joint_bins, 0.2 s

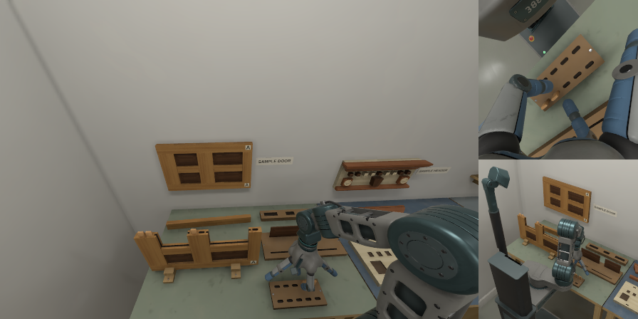R joints 78 -93 5 136 -5 50 19, 296 -85 101, -20 1 -98, 98 1 -20, 30, tips 0 -25 157, 124 0 138, 0 24 158, -124 0 138. Torso joints 586. Base. Camera 30 158 781, 85 -5 -52, -5 -100 0

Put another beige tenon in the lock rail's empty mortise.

130 141 144 127 133 114 108 48 128 128 128 128 128 128 128 128 128 128 128 128 128 128 128 128
